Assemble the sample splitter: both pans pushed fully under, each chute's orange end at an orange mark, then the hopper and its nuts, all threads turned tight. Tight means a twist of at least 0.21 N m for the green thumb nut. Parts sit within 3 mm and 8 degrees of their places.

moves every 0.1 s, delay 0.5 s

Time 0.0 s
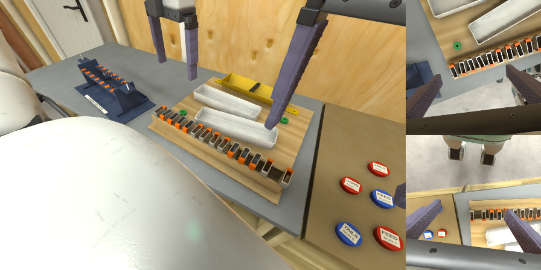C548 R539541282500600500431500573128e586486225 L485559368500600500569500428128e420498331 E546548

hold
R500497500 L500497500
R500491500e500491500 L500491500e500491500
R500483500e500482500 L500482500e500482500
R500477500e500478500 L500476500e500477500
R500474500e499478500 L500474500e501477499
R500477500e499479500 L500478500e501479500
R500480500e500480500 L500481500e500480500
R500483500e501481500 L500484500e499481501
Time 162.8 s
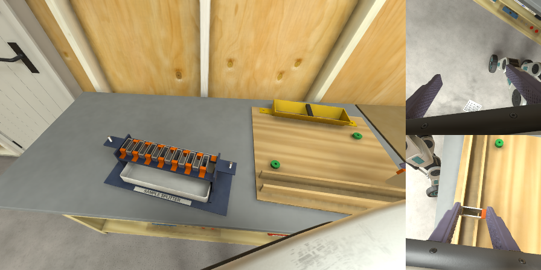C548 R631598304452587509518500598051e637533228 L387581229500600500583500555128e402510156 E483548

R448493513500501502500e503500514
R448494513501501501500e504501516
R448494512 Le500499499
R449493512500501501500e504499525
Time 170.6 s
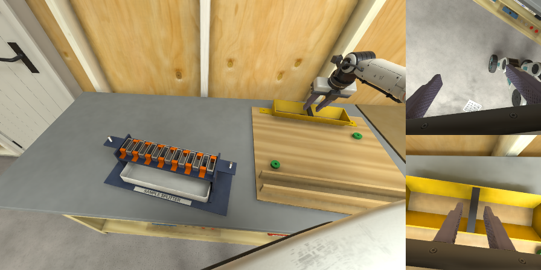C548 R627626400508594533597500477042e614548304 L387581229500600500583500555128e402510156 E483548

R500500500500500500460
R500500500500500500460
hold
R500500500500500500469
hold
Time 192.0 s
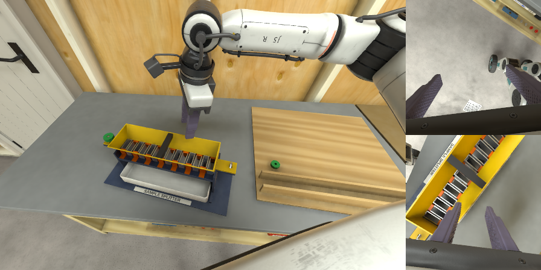C548 R500589337485599508467488594048e582528322 L387581229500600500583500555128e402510156 E483548

R547504497500485495500
R547507498500484495500e532503478
R548509498499484496500e532503475
R548512498499485496500
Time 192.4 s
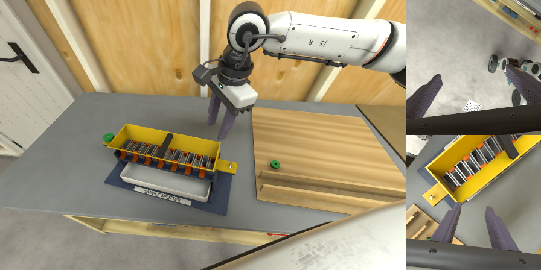C548 R519590336489599506448489585048e599530316 L387581229500600500583500555128e402510156 E483548

R547516498499485496500
R545523498499485496500
R543529498499486497500
R537535498499488498500
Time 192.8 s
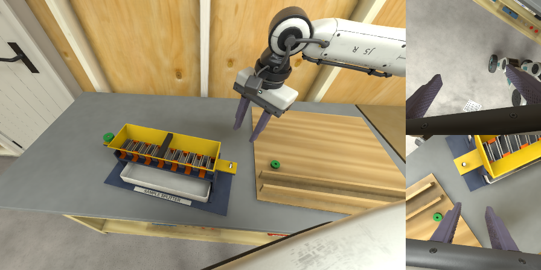C548 R540593335493600503429493570048e614532305 L387581229500600500583500555128e402510156 E483548

R530542498500491498500
R521545499500494498500
R511543500500496499500
R505531500500498499500
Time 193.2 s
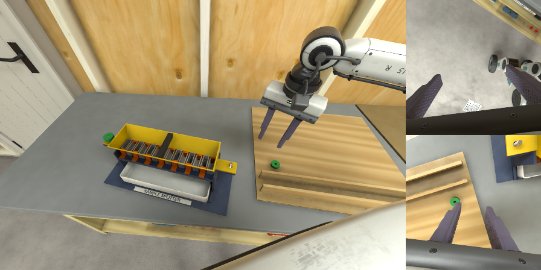C548 R562604334498600500414498551048e625536293 L387581229500600500583500555128e402510156 E483548

R501514500
hold
hold
hold
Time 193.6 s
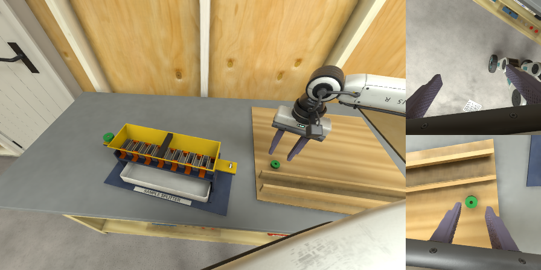C548 R569621333499600500410499543048e628540288 L387581229500600500583500555128e402510156 E483548

hold
R501508500
R501517500
R500519500
R500516500
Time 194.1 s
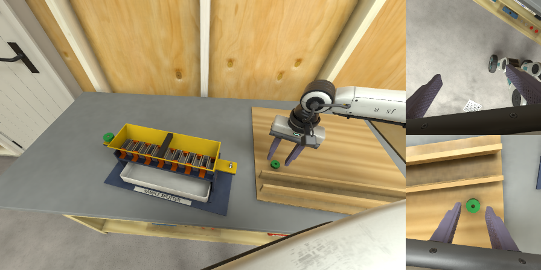C548 R570625333500600500410500543048e628541289 L387581229500600500583500555128e402510156 E483548

R500509500
hold
hold
R500500500500500500460
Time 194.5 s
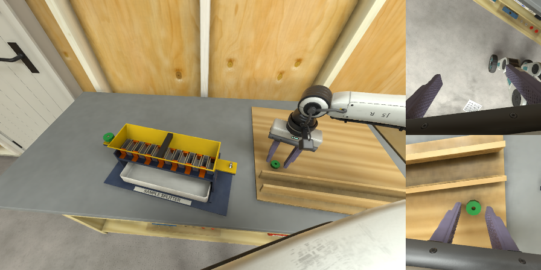C548 R570632333500600500410500543048e627542290 L387581229500600500583500555128e402510156 E483548

R500500500500500500460
R500500500500500500460
hold
R500500500500500500464
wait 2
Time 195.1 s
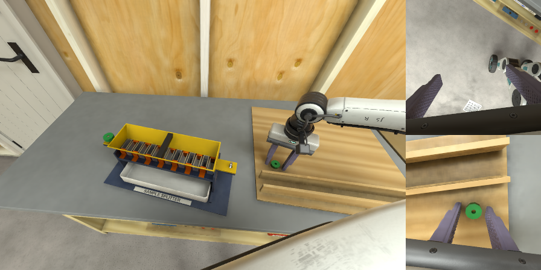C548 R570633333500600500410500543046e627543290 L387581229500600500583500555128e402510156 E483548

hold
R497483499500497500500
R492467498500492500500e502491499
R482462494500483500500e497490505
R473464490500474500500e493492511
R469469489499469500500
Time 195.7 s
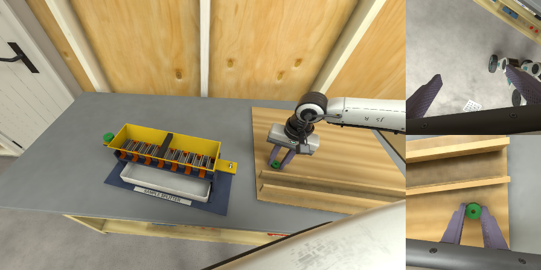C548 R570633333500600500410500543029e627543290 L387581229500600500583500555128e402510156 E483548

R468474489499468500500
R468477489500468500500
R468477488500468500500
R468477489500468500500
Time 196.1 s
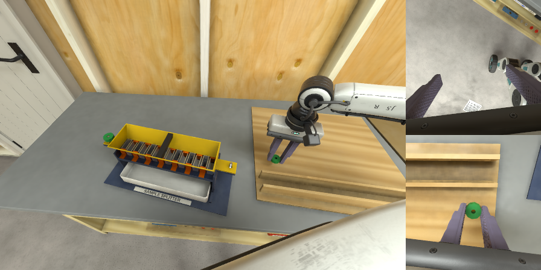C548 R561616330500600501401500513029e626539292 L387581229500600500583500555128e402510156 E483548

R468477489499468500500e476489522
R468477488499468500500e475486521
R468477489500468500500
R467477489500468501500
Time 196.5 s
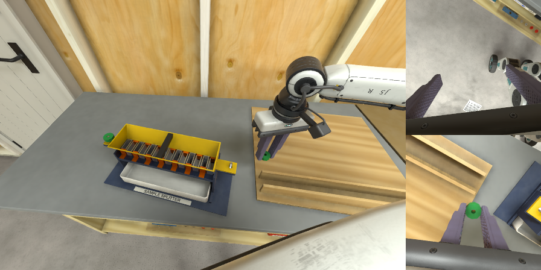C548 R548607326500600500405500470029e619537300 L387581229500600500583500555128e402510156 E483548

R468478489499469501500
R473483491500474500500
R479489493500479500500
R488497496500488500500
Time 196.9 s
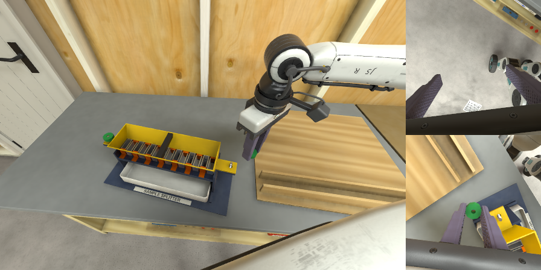C548 R534596321501600500431501428029e608531310 L387581229500600500583500555128e402510156 E483548

R496502498500496500500
R499504499500499501500
R500503500
R500503500
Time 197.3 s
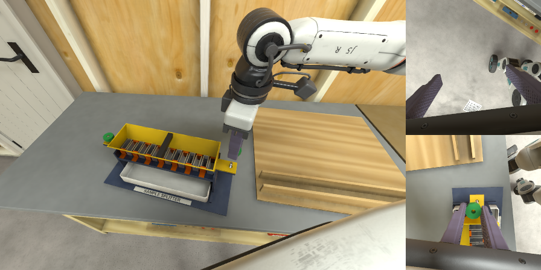C548 R522589317500600500465500406029e597528317 L387581229500600500583500555128e402510156 E483548

R500503500
hold
hold
hold
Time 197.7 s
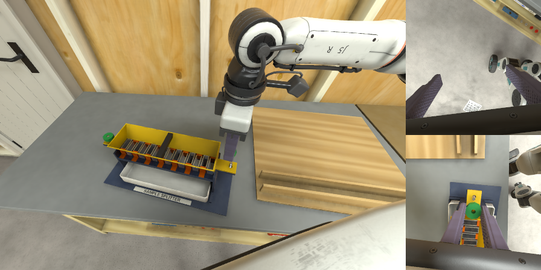C548 R521590317500600500469500405029e596529317 L387581229500600500583500555128e402510156 E483548

R504506500499500499500
R507512499499500498500
R506513498
R503512499500500499500
R502511500
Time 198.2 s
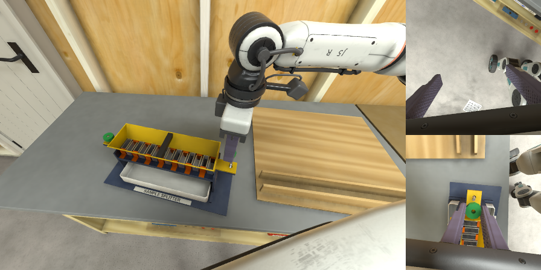C548 R521590317500600500469500405029e596529317 L387581229500600500583500555128e402510156 E483548

R500510500
R500509500
R500509500
R500510500e500501500
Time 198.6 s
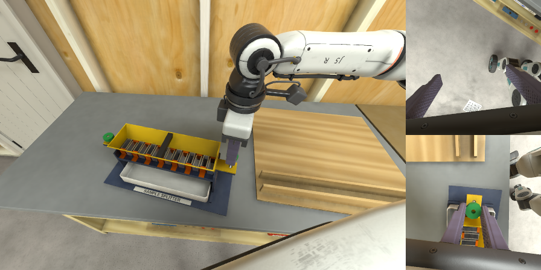C548 R523595316501600499469500405029e597531317 L387581229500600500583500555128e402510156 E483548

R500511500
R500507500
hold
hold
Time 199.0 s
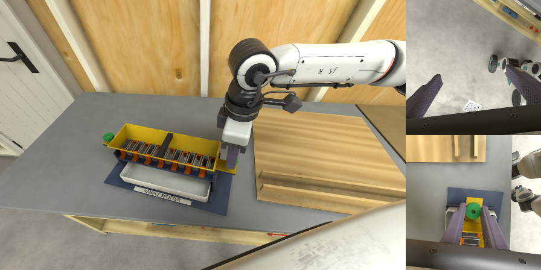C548 R523599316502600499469500405029e597533317 L387581229500600500583500555128e402510156 E483548

L500500501
L499501503501500500500
L497502508503500501500
L494503514505500501500
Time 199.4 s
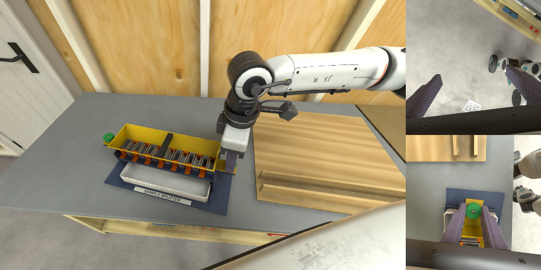C548 R523603316502600499469500405029e597534317 L387581229500600500583500555128e402510156 E483548

L492505521507500501500e490510504
L490506527508500501500e486512506
L489506533510500502500e485513508
L489505539512501502500e484514510
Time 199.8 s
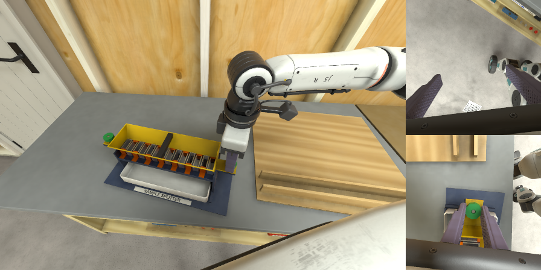C548 R523603316502600499469500405029e597534317 L386582232499600503583499555128e401510156 E483548

L489505546514501502500e482516512
L488505552515501502500e479518516
L489503557516501502500e478520518
L492500562518502502500e479519521
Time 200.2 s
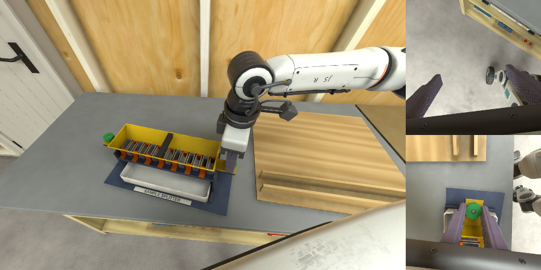C548 R523603316502600499469500405029e597534317 L383584242498599514583494555128e396515159 E483548

L496497567519503501500e479518523
L500494572520504501500e478520529
L505490575521505501500e479520533
L512486577522506501500e480519536
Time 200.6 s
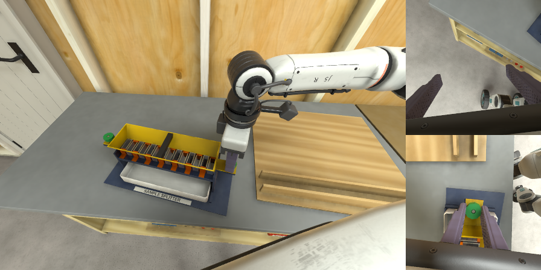C548 R523603316502600499469500405029e597534317 L378586265496594535585484551128e387523166 E483548

L520481578523507501500e483516540
L529476578524509501500
L539473575524511501500
L549469572523514500500
